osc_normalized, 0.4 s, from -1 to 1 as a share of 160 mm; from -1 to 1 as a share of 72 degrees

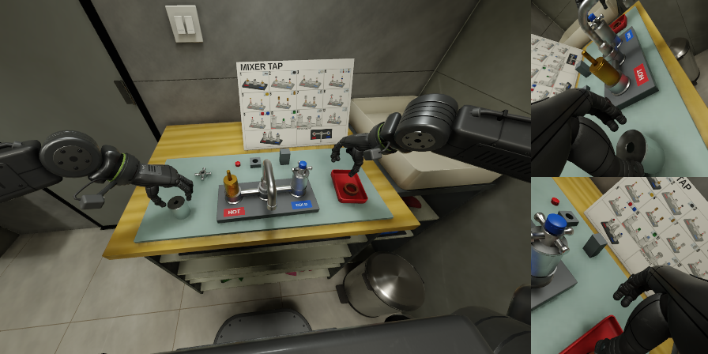R 450 -251 113, 0 0 -100, 96 29 0, 49, tips 12 8 105, 20 70 106, 6 70 105, -8 34 56, -18 33 50. L 408 192 77, 0 0 -100, -34 94 0, 46, tips 13 -9 105, 20 -68 106, 5 -68 106, -8 -34 48, -18 -35 43. Base. Head -6 48. Camera 131 -8 445, 67 -7 -74, -10 -99 0

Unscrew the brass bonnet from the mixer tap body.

[0.000, 0.000, 0.000, 0.000, 0.000, 0.000, -0.22, 0.000, 0.000, 0.000, 0.000, 0.000, 0.000, 0.000, 0.000, 0.000, 0.000, 0.000, 0.000, 0.000, 0.000, 0.000, 0.058, -0.283, 0.291, 0.001, -0.001, -0.205, -0.15, 0.000, -0.006, 0.000, 0.000, 0.000, 0.000, 0.000, 0.008, 0.000, 0.000, 0.007, 0.025, 0.002, 0.008, 0.024, 0.000, 0.000, 0.000, 0.000, 0.000]
